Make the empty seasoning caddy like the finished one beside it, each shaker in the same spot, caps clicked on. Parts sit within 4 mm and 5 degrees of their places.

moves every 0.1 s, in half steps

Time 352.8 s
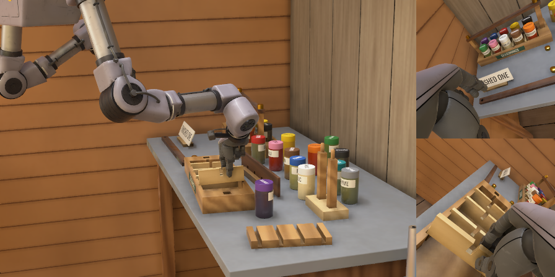C513 R512622665502600509479491597001t515539624i521556625m505555625r488543555l472540551e449557602 L420576785500600500419500442096t515512623i526395624m505394625r484394622l460398603e342562727

hold
R499502501
R499504499
R499504496
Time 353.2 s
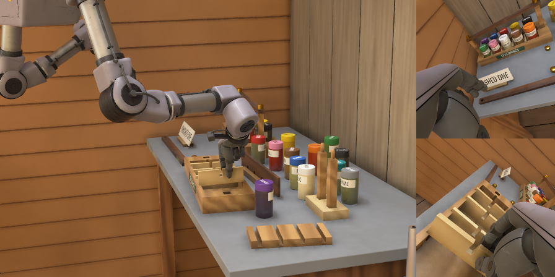C513 R511623665502600509479491597001t515539624i521556625m505555625r488543555l472540551e449558603 L420576785500600500419500442096t515512623i526395624m505394625r484394622l460398603e342562727

R499504499
R500504503
R500504503
R500504500500500503500
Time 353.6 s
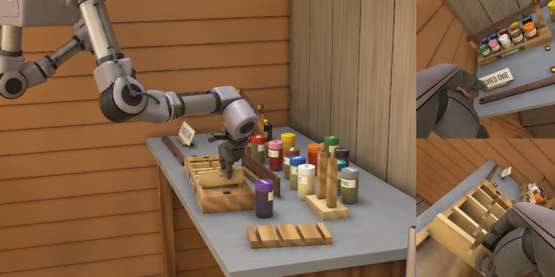C513 R511624665502600509479491597001t515539624i521556625m505555625r488543555l472540551e449558603 L420576786500600500419500442096t515512623i526395624m505394625r484394622l460398603e342562727

R501504499
hold
hold
hold
R500502500
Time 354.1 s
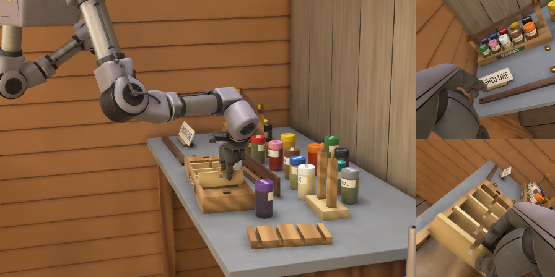C513 R511624665501600509479491597001t515539624i521556625m505555625r488543555l472540551e450558603 L420576785500600500419500442096t515512623i526395624m505394625r484394622l460398603e342562727

R501508501
R501512501
R500512500
R501510499
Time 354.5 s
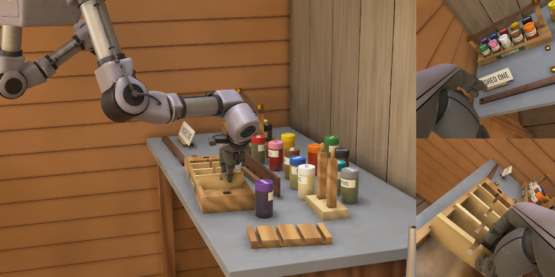C513 R512626665501600509479491597001t515539624i521556625m505555625r488543555l472540551e450558605 L420576785500600500419500442096t515512623i526395624m505394625r484394622l460398603e342562727

R500510500
R500512500
R500512500
R501512499500500503500
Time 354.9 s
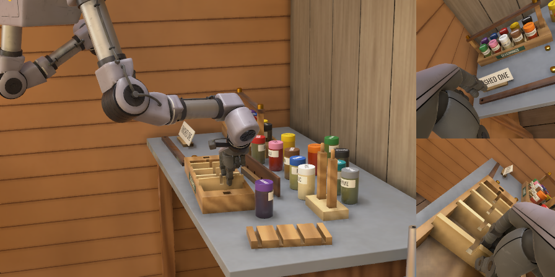C513 R512629665500600509479491597001t515539624i521556625m505555625r488543555l472540551e450558606 L420576785500600500419500442096t515512623i526395624m505394625r484394622l460398603e342562727

R503510500
R501510501
R500510500499500501500
R500510500
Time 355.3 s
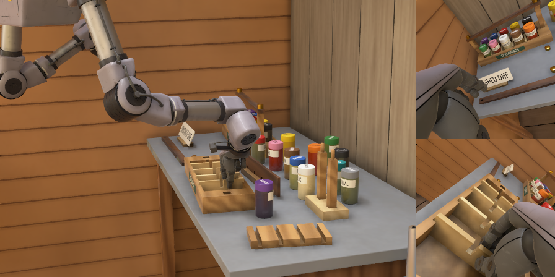C513 R512631665499600509479491597001t515539624i521556625m505555625r488543555l472540551e451558608 L420576785500600500419500442096t515512623i526395624m505394625r484394622l460398603e342562727

hold
R500504500
hold
R500500500t505531485i498480491m500482490
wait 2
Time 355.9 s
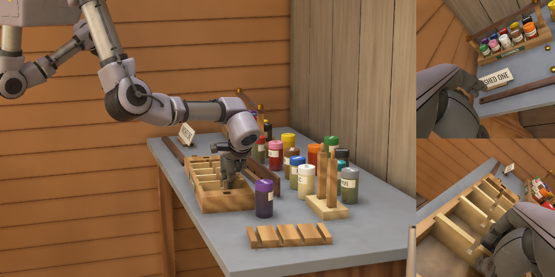C513 R512632665498600509479491597001t515538624i521555625m505554625r488543555l472540551e451559608 L420576785500600500419500442096t515512623i526395624m505394625r484394622l460398603e342562727

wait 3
Rt505530485i499482491m500484490
Rt502515495i499491497m500492496
Rt499500500i500500501m500499500
Rt500499500i500501500m500501500
hold
Rt500500499i500501499m500501499
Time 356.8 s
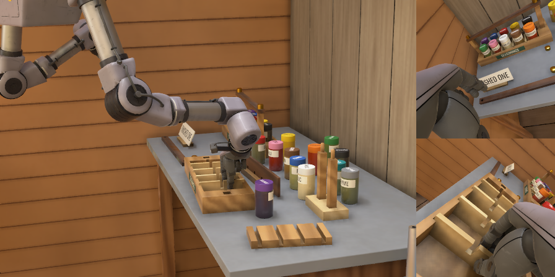C513 R512632665499600509479491597006t515536624i521557626m505556625r488543555l472540551e451559608 L420576786500600500419500442096t515512623i526395624m505394625r484394622l460398603e342562727

Rt500499500m500501500
Rt500495500i500505500m500505500r500499501l500500501
Rt500492500i501508500m500509500r500498505l500499504
Rr500497506l501497505
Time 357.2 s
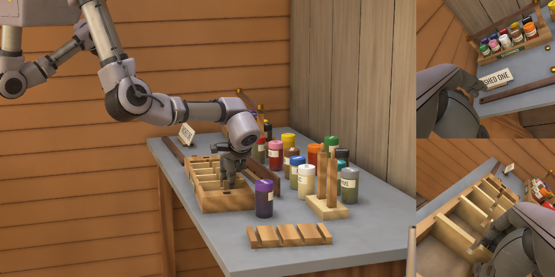C513 R512632665499600509479491597019t515530624i522563625m505563625r488541559l472540553e451559608 L420576785500600500419500442096t515512623i526395624m505394625r484394622l460398603e342562727

Rt500497500r500498506l501498506
Rr500499505
Rr500500504l500500503
R500478500
